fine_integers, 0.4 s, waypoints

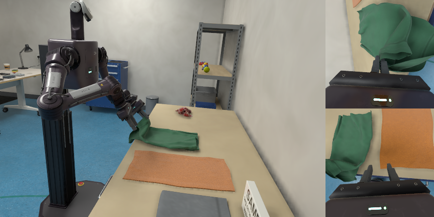R 441 -165 961, 50 15 -85, 13 -99 -10, 42. L 453 109 914, 75 -1 -66, -66 1 -75, 3. Base. Camera 711 -1271 1417, -11 95 -29, 99 13 6
44072,-16531,96066,-28963,-1489,-8000,4223,45266,10859,91402,-17128,17282,-7786,304,0,0,0

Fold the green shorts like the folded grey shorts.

44593,-19613,98359,-29574,-2843,-8321,4223,48129,10751,94214,-17799,17942,-7044,19,70,3,0
